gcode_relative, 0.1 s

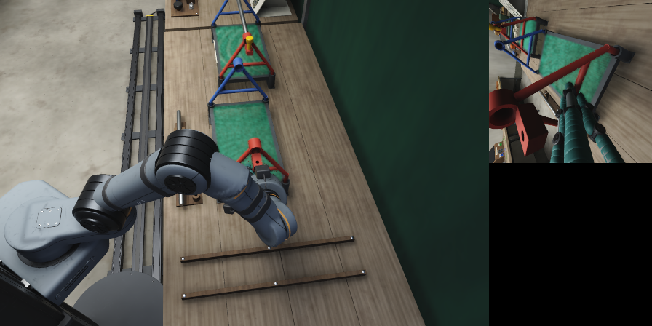R 502 -299 146, 65 53 -54, 34 -84 -42, 20. Base. Camera 7 -566 944, 51 31 -81, 53 -85 1

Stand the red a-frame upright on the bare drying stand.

G91 G1 X0.3 Y-0.3 Z-6.0 A0.0 B0.0 C0.0 S0.0
